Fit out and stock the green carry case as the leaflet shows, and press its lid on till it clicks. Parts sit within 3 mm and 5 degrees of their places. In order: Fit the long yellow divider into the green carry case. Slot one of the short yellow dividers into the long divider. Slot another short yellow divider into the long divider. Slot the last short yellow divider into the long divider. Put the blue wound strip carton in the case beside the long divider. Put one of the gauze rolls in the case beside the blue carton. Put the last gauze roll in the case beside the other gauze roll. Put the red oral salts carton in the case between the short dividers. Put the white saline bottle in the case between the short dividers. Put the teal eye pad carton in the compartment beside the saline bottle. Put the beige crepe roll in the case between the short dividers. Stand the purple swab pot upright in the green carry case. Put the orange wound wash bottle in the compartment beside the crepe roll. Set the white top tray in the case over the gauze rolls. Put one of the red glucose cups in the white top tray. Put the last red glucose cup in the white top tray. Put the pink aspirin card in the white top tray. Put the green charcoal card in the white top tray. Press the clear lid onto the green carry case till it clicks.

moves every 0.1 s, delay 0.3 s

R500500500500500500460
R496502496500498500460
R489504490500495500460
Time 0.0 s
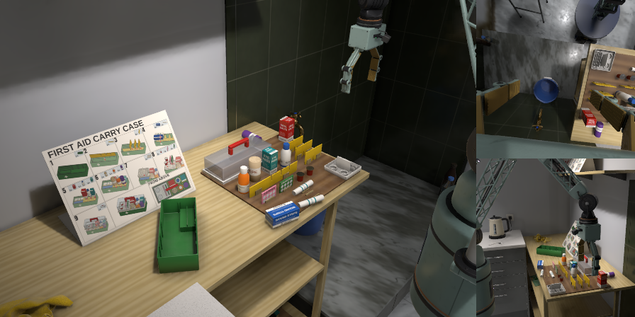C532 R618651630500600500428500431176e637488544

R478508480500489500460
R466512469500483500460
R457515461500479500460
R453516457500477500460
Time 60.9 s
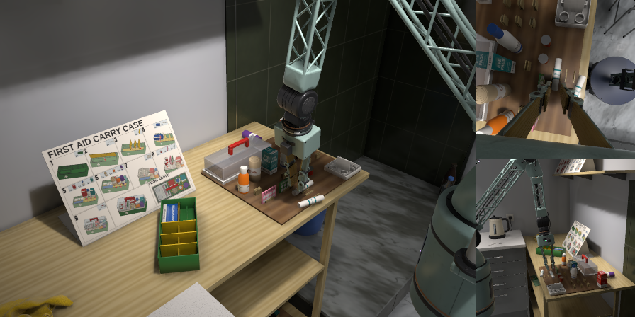C532 R548698529509597521569509428025e561500501

R500503501
hold
hold
R500498500
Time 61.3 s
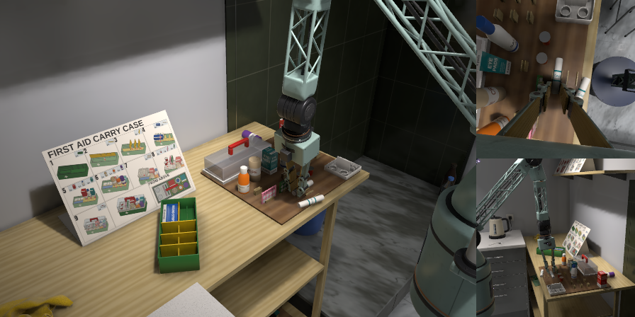C532 R548704531510597520569508428025e556505505

R500491500500500500493
R500482500
R499473499500501500500
R498467499500502500500
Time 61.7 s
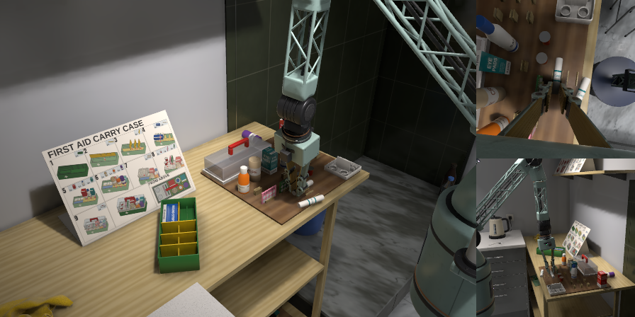C532 R548704531510597520569508428019e556505505

R498465499500503500500
R492468498499506500500
R483474496498511500500
R477477493498515500500
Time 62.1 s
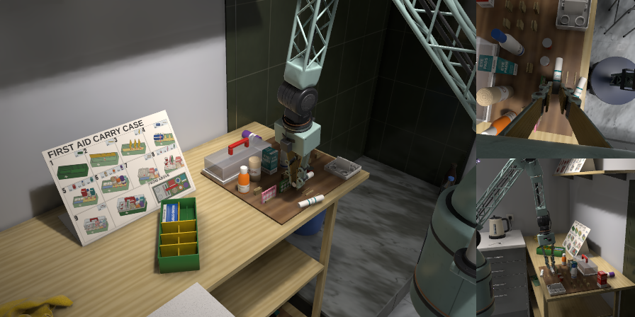C532 R548693531509597521568509427018e565496500

R469481491498521500500
R455488486497530502500
R443497483496537503500
R439501482497539504500
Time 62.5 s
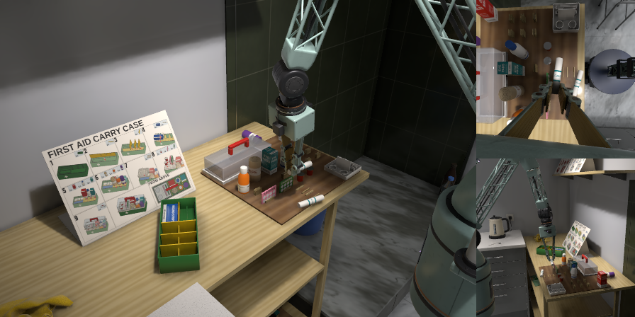C532 R542681529511598518556509418018e572489494

R439501483497540505500
R439501483498540506500
R439502483499540507500
R439502482499540507500
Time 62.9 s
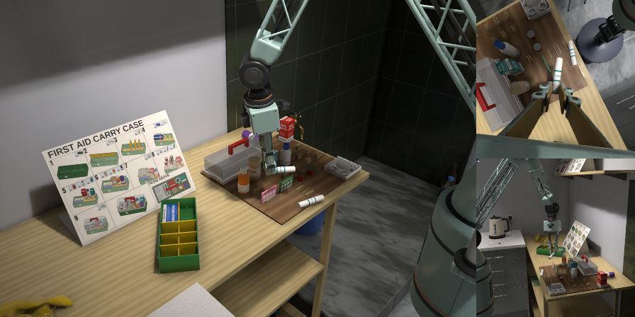C532 R520677522516598509509507401018e564493491

R440502483500540507500
R441502484501539507500
R442502484502538507500
R444501484502537506500
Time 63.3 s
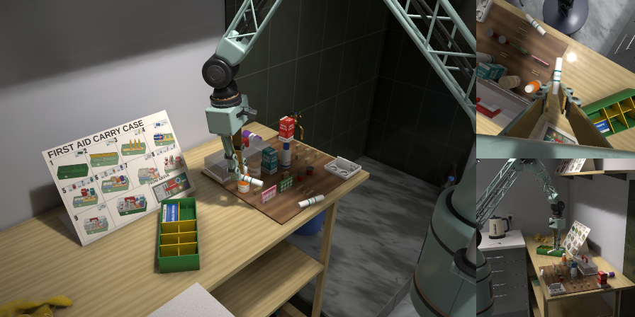C532 R494677514512599500451506413018e554501489

R447503485502534506500
R455506488502529505500
R465508490502523504500
R479510494501514503500
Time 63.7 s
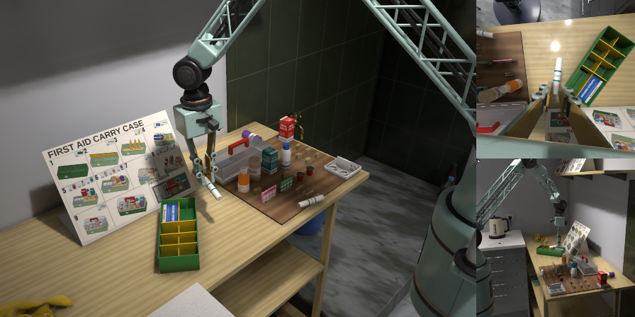C532 R470677507505600498412504453018e545508485

R490510498501507503500
R497508500
R500505500
R500504500500500500500
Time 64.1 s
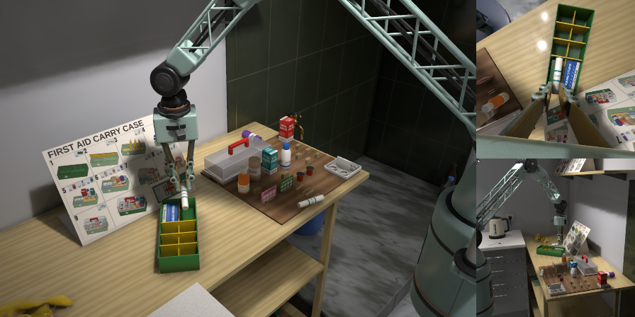C532 R456679502502600500401502484018e538515481

hold
hold
hold
hold
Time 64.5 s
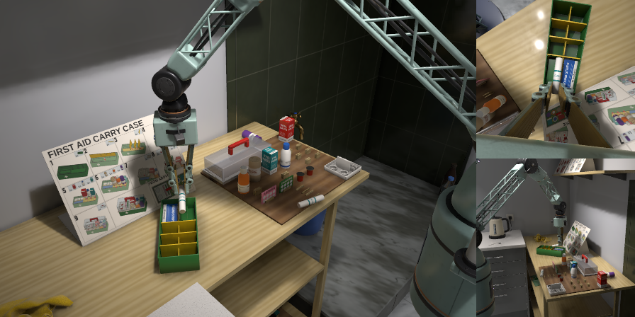C532 R454682502500600500401500487018e537516482

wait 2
R500505499
R500510497
R499515498
R500517499
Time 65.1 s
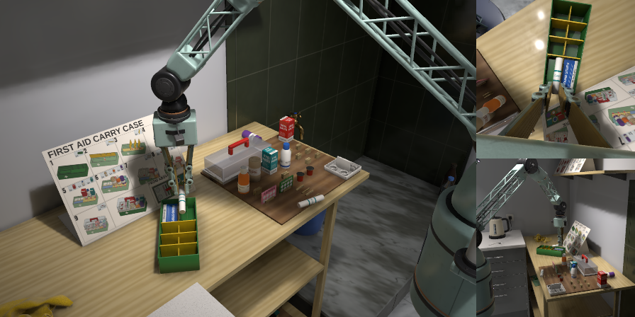C532 R454682502500600500401500487018e537516482

R500519500
R500518500
R500514500
R500509500
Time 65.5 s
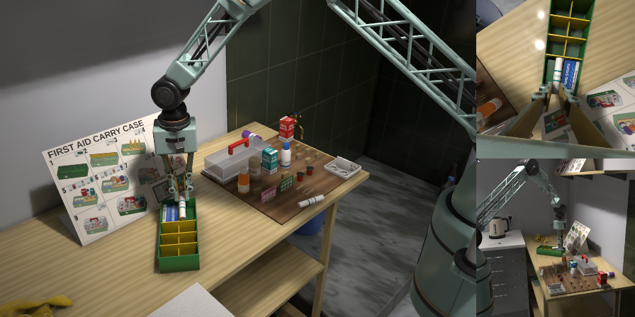C532 R454688501500600500401500487018e534519482

R501505500
hold
hold
hold
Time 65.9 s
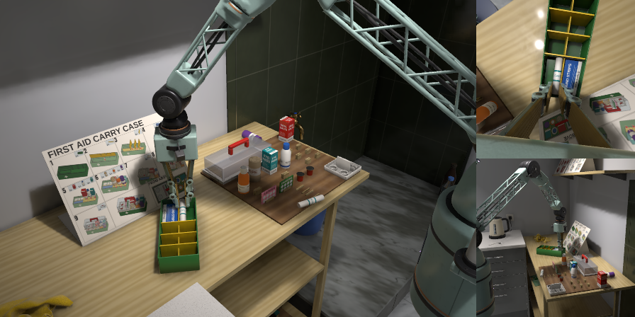C532 R454694501500600500401500487018e531523482

R500500500500500500510
hold
hold
hold
hold
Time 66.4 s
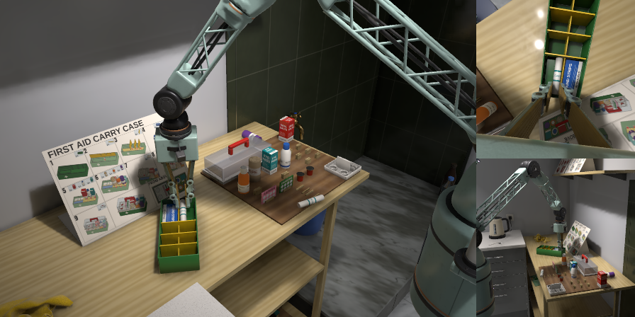C532 R454695501500600500401500487018e531523482

hold
R500495500
R500487500
R503475500500498500516
R508463500499494500500
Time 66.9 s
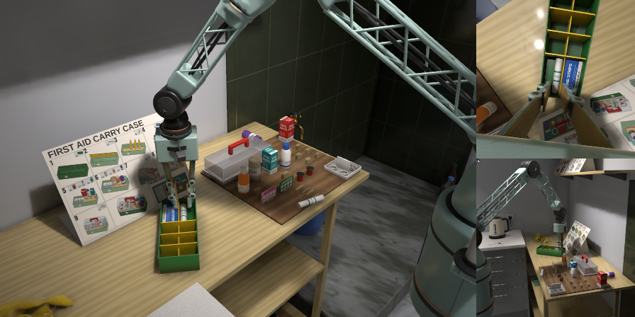C532 R454695501500600500401500487029e531523482

R522462502498487499500
R538471504496477498500
R551484505495470497500
R557493506495467496500
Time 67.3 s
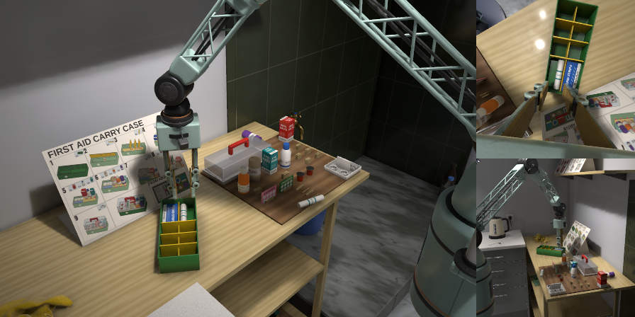C532 R457682502499600500402499481044e537516482

R559498506495465495500
R561501506495464494500
R564500506496462493500
R565500506497462492500
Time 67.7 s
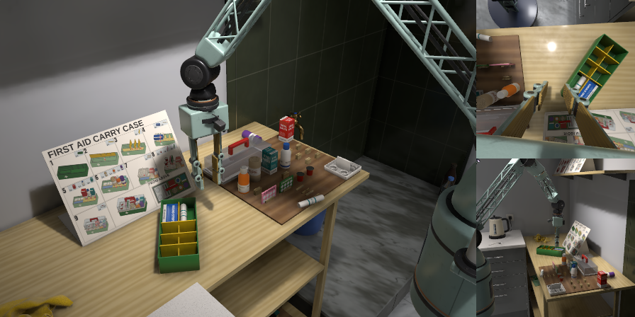C532 R478676504503600495419499441045e549504485

R565500506498462492500
R565501506498462491500
R565501506500461491500
R564502507501462491500
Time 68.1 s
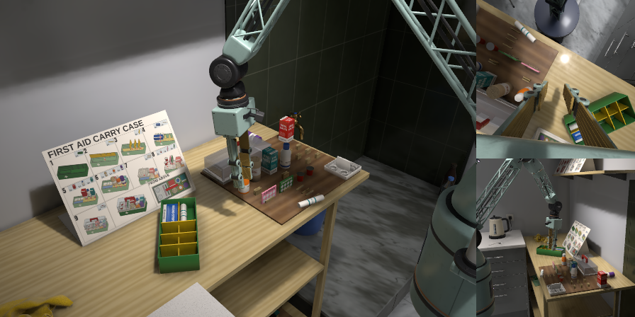C532 R502676507511599494457499410045e558497488

R562506506502464491500
R553518506502469492500
R541530504502475493500
R524536502502485495500
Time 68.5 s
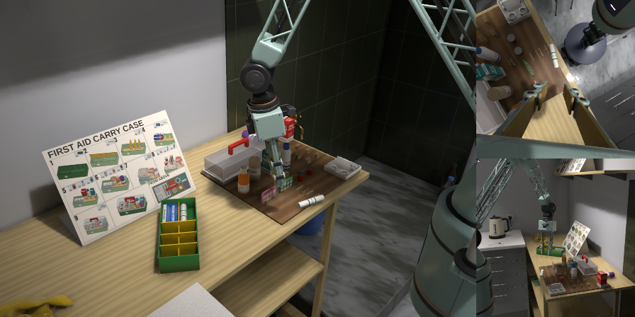C532 R532677510521598504518500402045e566491487

R511533500502493497500
R504524500
R502515500
R502508500
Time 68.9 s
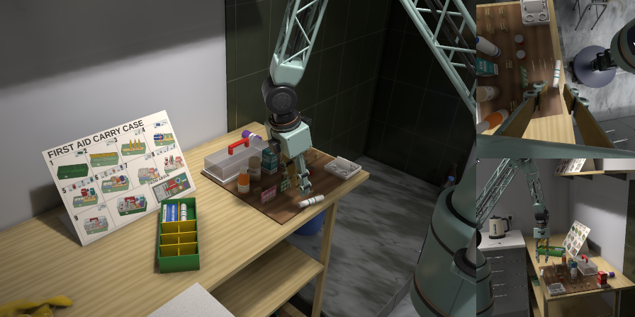C532 R547689512525596513547500412045e562494488

R501504501
R501502501
R500502500
hold
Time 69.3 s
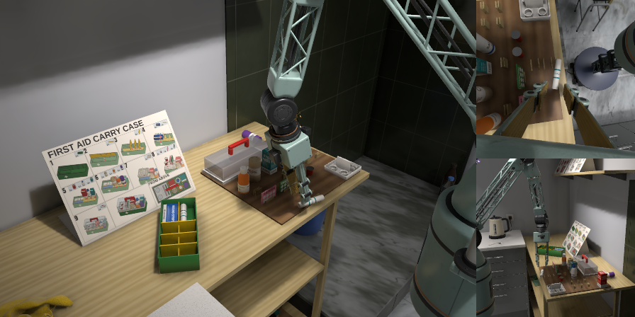C532 R548695512526596514548500412045e555500489

hold
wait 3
R502505501
R503511502
R504516503
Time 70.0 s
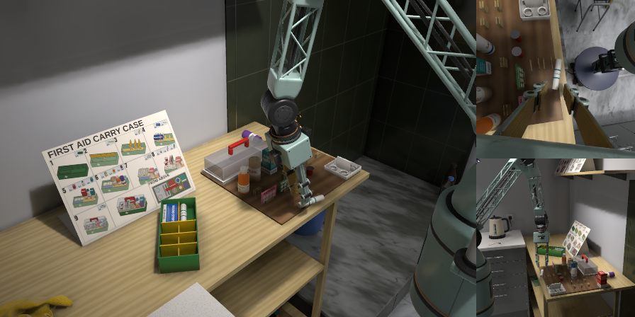C532 R548696512526596514548500412045e554501490

R505517502
R504514502
R502510501500500500469
hold
